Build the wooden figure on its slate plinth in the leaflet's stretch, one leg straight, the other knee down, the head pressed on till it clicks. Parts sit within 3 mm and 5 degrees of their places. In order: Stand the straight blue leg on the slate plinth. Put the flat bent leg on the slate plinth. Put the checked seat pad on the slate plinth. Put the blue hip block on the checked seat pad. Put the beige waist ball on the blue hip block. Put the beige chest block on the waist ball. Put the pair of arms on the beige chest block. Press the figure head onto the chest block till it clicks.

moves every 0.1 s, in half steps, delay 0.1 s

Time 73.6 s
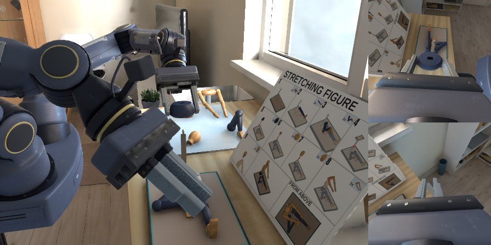C522 R505561333572561468459501409017e386511346 L498573444513563424401501484065e448541556

L493490470
L497496486
L499498496
hold
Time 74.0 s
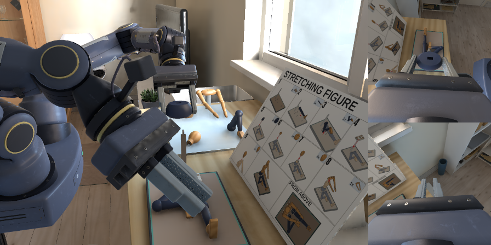C522 R505561333572561468459501409017e386511346 L497571438511563423401500486065e452540551

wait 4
L502500484
L504500465
L506502446
L509504441
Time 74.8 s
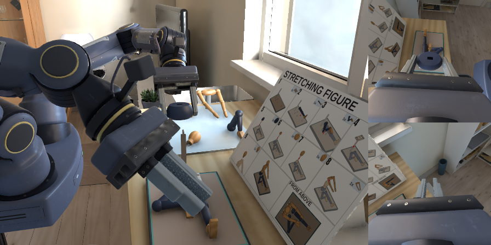C522 R505561333572561468459501409017e386511346 L497571433510563423401500486065e455540546

L506512452
L503516472499500499500
L500518492
L499520499e501504499
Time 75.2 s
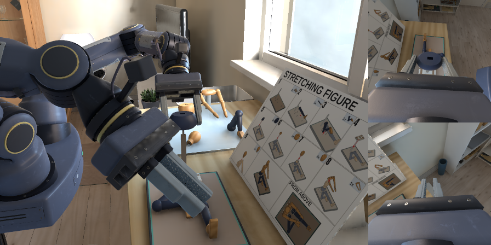C522 R505561333572561468459501409017e386511346 L499574425510563423401500486065e458541540

L497522503
L497526503
L499538501
L499554501
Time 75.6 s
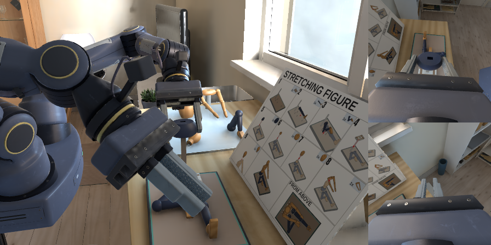C522 R505561333572561468459501409017e386511346 L499578425511563423401500486065e458542540

L499566501
L497572503
L497574503
L499572501
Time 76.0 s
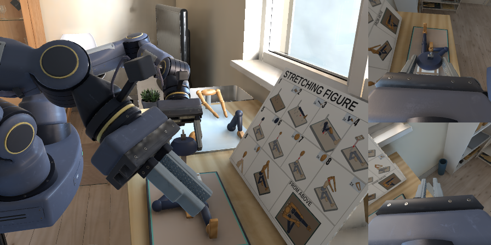C522 R505561333572561468459501409017e386511346 L499591425511563423401500486065e460548541

L499564501
L497552503
L497536503
L499524501
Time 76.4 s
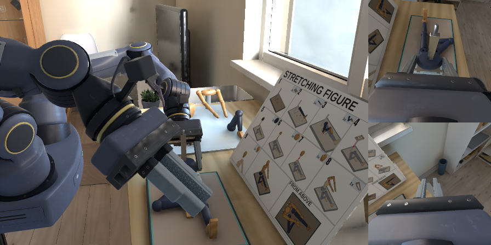C522 R505561333572561468459501409017e386511346 L499606425511563423401500486065e461557540

L499510501
hold
hold
L499498501500500500513
hold
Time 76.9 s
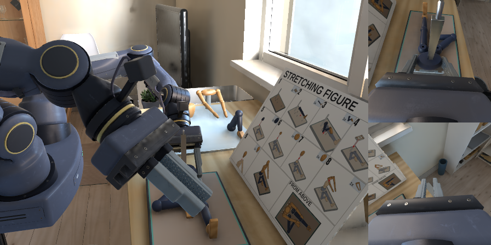C522 R505561333572561468459501409017e386511346 L499608425511563423401500486065e461558540

hold
hold
hold
hold
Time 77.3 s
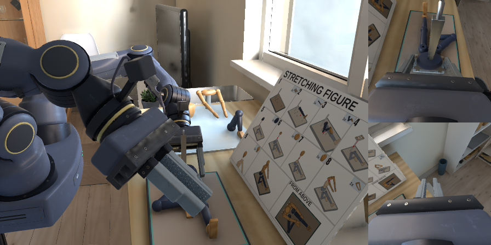C522 R505561333572561468459501409017e386511346 L499608425511563423401500486078e461558540

hold
L497496500
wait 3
L496486518
L493474535
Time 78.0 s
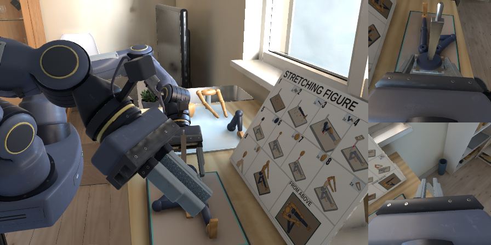C522 R505561333572561468459501409017e386511346 L499608425511563423401500486078e461558540

L493458561
L491450576500500500497
L495456598501498499497
L498472606503496500496
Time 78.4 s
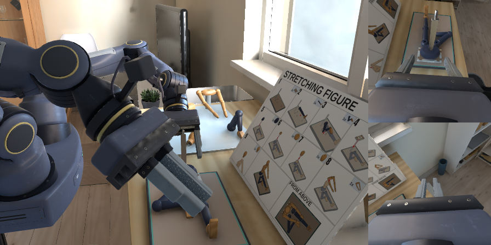C522 R505561333572561468459501409017e386511346 L498599437511563423401500486078e456555550

L499482610501496501500
L501484612501496501500
L501488612503496500500
L502490613504494501495e437494556
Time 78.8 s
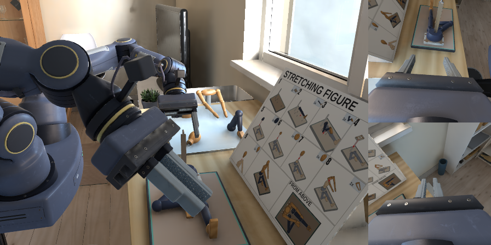C522 R505561333572561468459501409017e386511346 L498596463514564425402500482074e441555568

L501492615504494501500
L502492613503496500500
L502494613503496500500
L502496613503496500496
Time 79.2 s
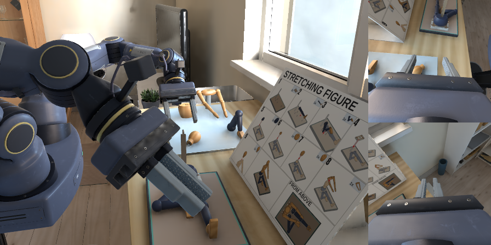C522 R505561333572561468459501409017e386511346 L498594483516566427402501479069e431554576

L501498612504494501500
L502500613
L501500612501496501500
L502502613501496501495
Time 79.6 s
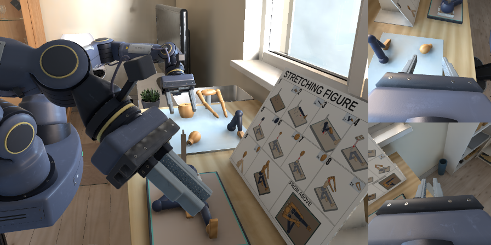C522 R505561333572561468459501409017e386511346 L499594506518568428403500476065e420556583

L502500610504494501500
L501502612504494501500
L501502612504494501500
L502502613503496500496
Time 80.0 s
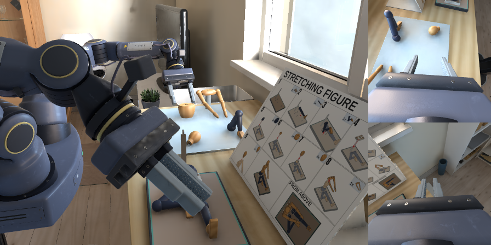C522 R505561333572561468459501409017e386511346 L499595532521569431404500471060e410558587

L502502610503496500500
L501504612504494501500
L501504612504494501500
L501506606504496501496
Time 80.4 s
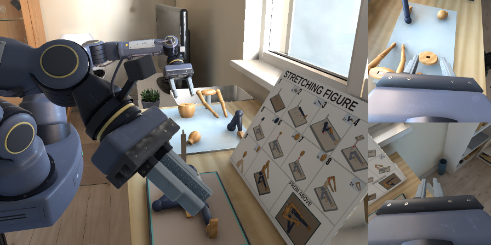C522 R505561333572561468459501409017e386511346 L500595552522571433405500468056e409559587

L505518582503496500500
L507530555
L507532524501498501500
L504524501
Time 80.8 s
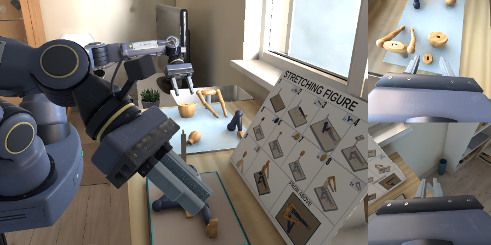C522 R505561333572561468459501409017e386511346 L501600568524571434406500466052e411561587

L501512493
L500504497
hold
L499498499
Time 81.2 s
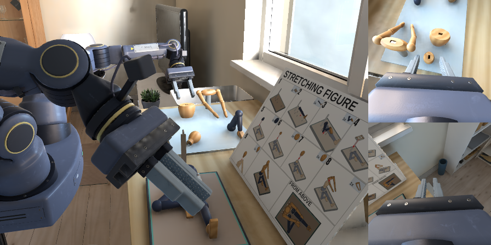C522 R505561333572561468459501409017e386511346 L501602567523572434406500466052e412562587

hold
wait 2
L497504497500496500500
L497512494500492500500
L499526487
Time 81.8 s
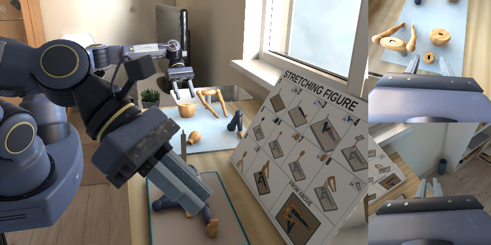C522 R505561333572561468459501409017e386511346 L501603567525572435407500463052e410563587

L504534482
L507536479
L507528482
L504520487
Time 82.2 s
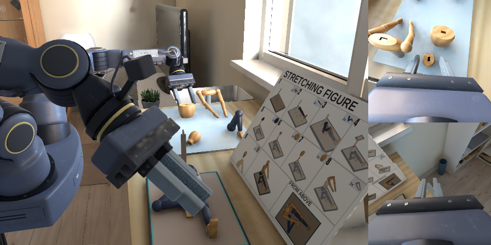C522 R505561333572561468459501409017e386511346 L502610564526572435407499463052e410566587

L501516490
L500508494
hold
hold
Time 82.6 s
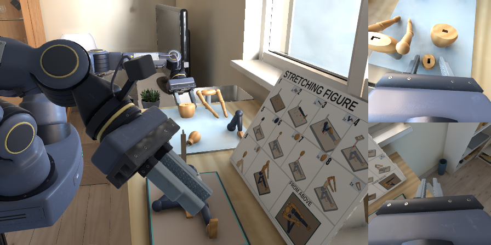C522 R505561333572561468459501409017e386511346 L503613562526572435407499463052e411568587

L500498500501500499474
hold
hold
L497498500
hold
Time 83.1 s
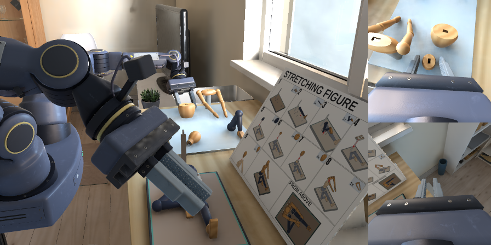C522 R505561333572561468459501409017e386511346 L503613562526572436407500463044e411568587

hold
hold
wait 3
L499478499
L497456497500498500500
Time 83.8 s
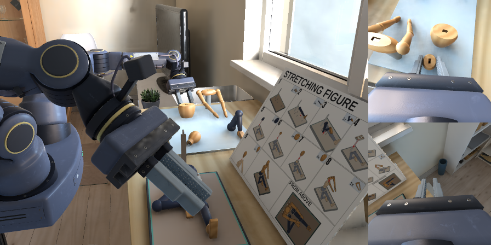C522 R505561333572561468459500409017e386511346 L503611562526572436407500463035e411567587

L497430486500496500500
L495418469500492500500
L492420441500484500500
L488440416499478499500
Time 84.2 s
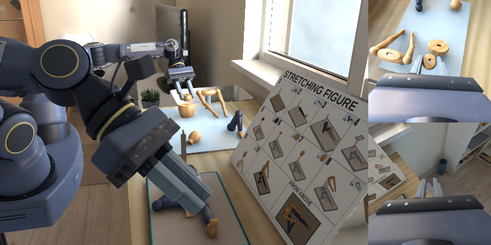C522 R505561333572561468459500409017e386511346 L503598558529572437409500459035e409561587

L487460401497474500500
L488472397497472500500
L487480392500472500500e476434493
L485482391500472500500
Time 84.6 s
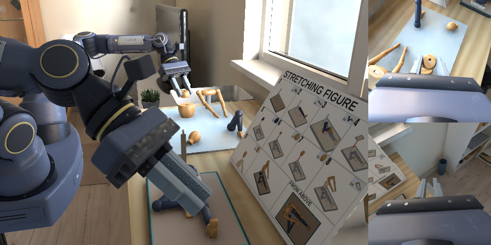C522 R505561333572561468459500409017e386511346 L501591538540572443418500442035e401551588

L485480394499472499500
L485480397499472499500
L484480395500470500500
L485480397500472500500
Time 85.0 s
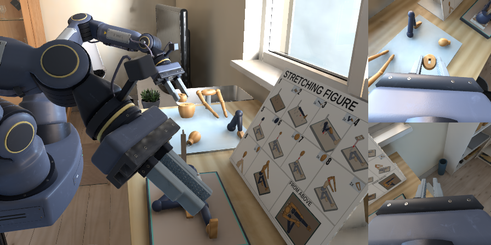C522 R505561333572561468459500409017e386511346 L498587516550572452431500427035e401533583

L484480398500472500500
L485482405500474500500
L485482411500474500500e523396384
L486482418499476499500e522428400
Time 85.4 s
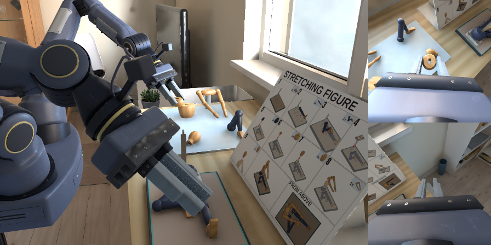C522 R505561333572561468459500409017e386511346 L495584496559572463447500415035e407507564

L485482416497476500500e527454420
L485480408499474501500e537470427
L484480401500470500500
L484480395499470499500
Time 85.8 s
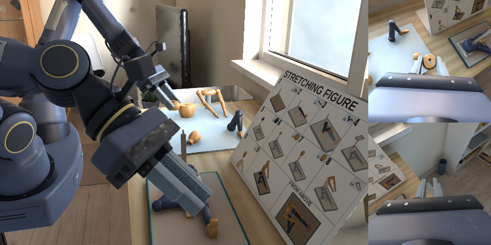C522 R505561333572561468459501409017e386511346 L493581478564572474462500408035e412496546

L484480395499470499500
L484480398500472500500
L481480395500470500500
L481480398500470500500
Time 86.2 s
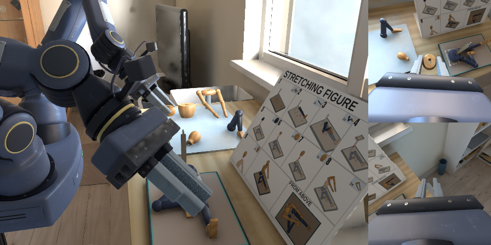C522 R505561333572561468459501409017e386511346 L490576454569572490485500401035e429496525

L481480398499472499500
L481480401499474499500
L485482408500474500500
L493486422500478500500
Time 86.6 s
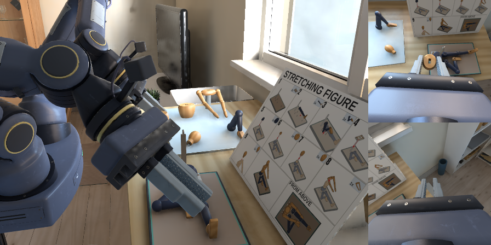C522 R505561333572561468459501409017e386511346 L486573433569572503504500400035e436499503

L505488439500482500500
L516492468499490499500
L518496490499496499500
L511496500
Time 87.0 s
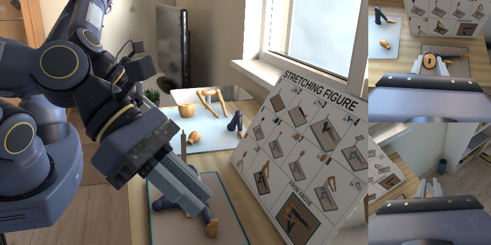C522 R505561333572561468459501409017e386511346 L488571425569572509513500401035e438502493

L504498501
hold
hold
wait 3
L517500506
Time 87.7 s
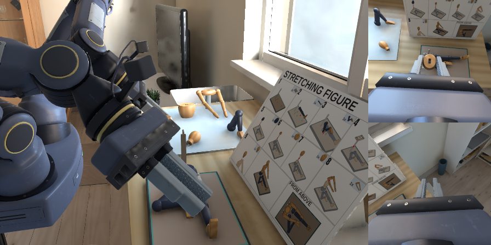C522 R505561333572561468459501409017e386511346 L490571425569572509513500401035e439503493

L537502509e520516503
L551508512501498501500
L551510512
L532516507
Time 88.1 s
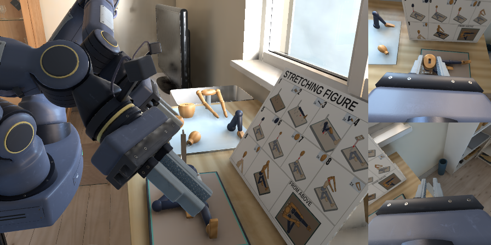C522 R505561333572561468459501409017e386511346 L498572426568572510514501401035e442505493

L513520504
L501524501
L499524501
L497532503
